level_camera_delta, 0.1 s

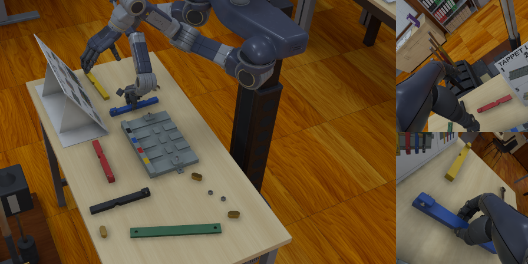R -204 1443 1648, 0 100 -1, -49 1 87, 11, tips 15 38 124, 23 65 125, 6 65 125, -10 40 63, -21 39 57. L -269 1026 1390, 0 100 0, 89 0 46, 96, tips 15 12 123, 21 -106 124, 4 -106 125, -13 -107 122, -28 -104 102. Base. Camera 2307, 4 69 72, 100 -5 0

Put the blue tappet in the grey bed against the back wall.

R500498500500500500489t503526488i498487496m500489495r500500498l500501498 L500500500500500500500 B500500500
